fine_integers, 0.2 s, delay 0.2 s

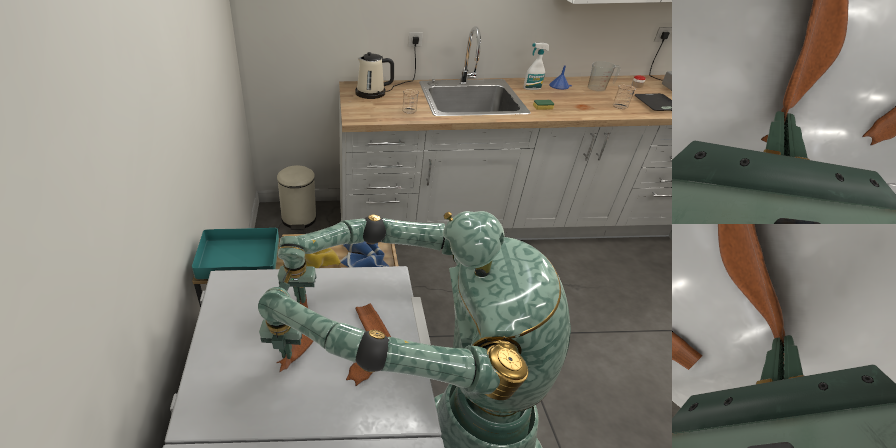R 655 -100 114, -7 1 -100, 100 -5 -7, 4. L 667 116 113, -7 -1 -100, -100 6 7, 3. Base. Camera 446 945 1238, 7 -79 -61, -100 -8 -1
65464,-9952,11370,-22344,-21311,745,372,66704,11636,11321,21161,-22438,-646,291,0,0,0

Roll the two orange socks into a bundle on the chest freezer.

63199,-9874,12178,-22382,-21347,714,579,64435,11707,12203,21241,-22522,-587,0,7,22,-2
